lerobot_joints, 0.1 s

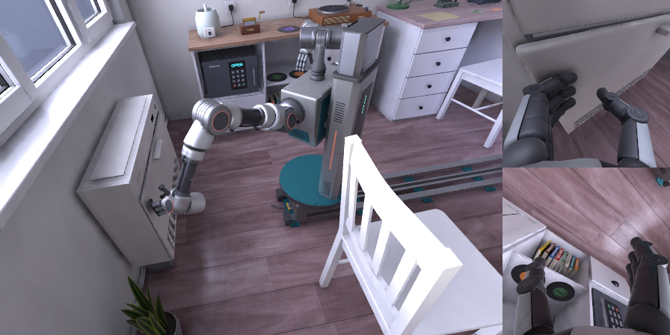R joints 13 106 1 124 111 -93 -57, 404 -518 670, 0 0 -100, 0 100 0, 126, tips 0 -75 145, 23 74 147, 0 74 147, -23 74 147. L joints -13 123 -76 88 -89 -62 -52, 343 785 549, 90 16 -40, 18 -98 0, 31, tips 0 25 145, 23 -22 146, 0 -24 147, -23 -24 147. Torso joints 247. Base. Camera -483 1071 1376, 51 -54 -67, -77 -63 -8
{"right_j1.pos": 13.3, "right_j2.pos": 106.3, "right_j3.pos": 1.2, "right_j4.pos": 124.2, "right_j5.pos": 111.5, "right_j6.pos": -93.1, "right_j7.pos": -57.1, "right_grip.pos": 100, "right_thumb_x.pos": 0.0, "right_thumb_y.pos": -75.3, "right_thumb_z.pos": 145.1, "right_index_x.pos": 23.0, "right_index_y.pos": 73.6, "right_index_z.pos": 146.7, "right_middle_x.pos": 0.0, "right_middle_y.pos": 73.6, "right_middle_z.pos": 146.7, "right_ring_x.pos": -23.0, "right_ring_y.pos": 73.6, "right_ring_z.pos": 146.7, "left_j1.pos": -13.3, "left_j2.pos": 122.8, "left_j3.pos": -76.0, "left_j4.pos": 87.8, "left_j5.pos": -88.8, "left_j6.pos": -62.0, "left_j7.pos": -52.2, "left_grip.pos": 25, "left_thumb_x.pos": 0.0, "left_thumb_y.pos": 25.5, "left_thumb_z.pos": 144.7, "left_index_x.pos": 23.0, "left_index_y.pos": -22.1, "left_index_z.pos": 146.4, "left_middle_x.pos": 0.0, "left_middle_y.pos": -23.7, "left_middle_z.pos": 146.8, "left_ring_x.pos": -23.0, "left_ring_y.pos": -23.7, "left_ring_z.pos": 146.6, "t1.pos": 246.7, "forward.pos": 0.0, "left.pos": 0.0, "turn_left.pos": 0.0}

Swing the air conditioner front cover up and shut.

{"right_j1.pos": 13.4, "right_j2.pos": 106.2, "right_j3.pos": 1.2, "right_j4.pos": 124.2, "right_j5.pos": 111.5, "right_j6.pos": -93.1, "right_j7.pos": -57.1, "right_grip.pos": 100, "right_thumb_x.pos": 0.0, "right_thumb_y.pos": -75.3, "right_thumb_z.pos": 145.1, "right_index_x.pos": 23.0, "right_index_y.pos": 73.6, "right_index_z.pos": 146.8, "right_middle_x.pos": 0.0, "right_middle_y.pos": 73.6, "right_middle_z.pos": 146.8, "right_ring_x.pos": -23.0, "right_ring_y.pos": 73.6, "right_ring_z.pos": 146.8, "left_j1.pos": -11.8, "left_j2.pos": 123.7, "left_j3.pos": -80.0, "left_j4.pos": 90.9, "left_j5.pos": -88.7, "left_j6.pos": -64.7, "left_j7.pos": -54.2, "left_grip.pos": 40, "left_thumb_x.pos": 0.0, "left_thumb_y.pos": 34.9, "left_thumb_z.pos": 144.7, "left_index_x.pos": 23.0, "left_index_y.pos": -53.1, "left_index_z.pos": 146.4, "left_middle_x.pos": 0.0, "left_middle_y.pos": -32.8, "left_middle_z.pos": 146.8, "left_ring_x.pos": -23.0, "left_ring_y.pos": -32.8, "left_ring_z.pos": 146.6, "t1.pos": 246.7, "forward.pos": 0.0, "left.pos": 0.0, "turn_left.pos": 0.0}
